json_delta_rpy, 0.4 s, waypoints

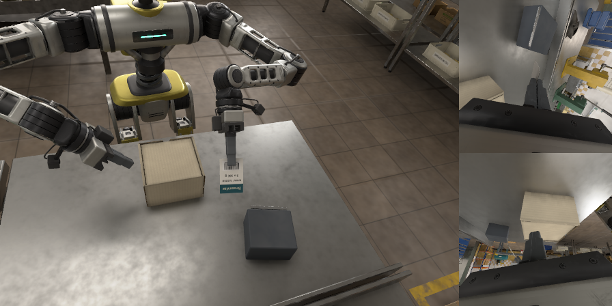R 443 -156 161, 7 64 -77, -97 -14 -21, 0. L 534 85 183, 72 -19 -67, 64 -17 75, 0. Base. Camera 940 -164 745, -57 34 -75, 39 91 12

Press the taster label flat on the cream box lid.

{"right": {"position": {"x": 0.1, "y": -0.1, "z": -0.1}}, "left": {"position": {"x": -112.6, "y": -107.6, "z": 10.1}, "rotation": {"roll": -1.0, "pitch": -2.8, "yaw": 6.9}}, "base": {"forward": -0.1, "left": 0.0, "turn_left": 0.0}}
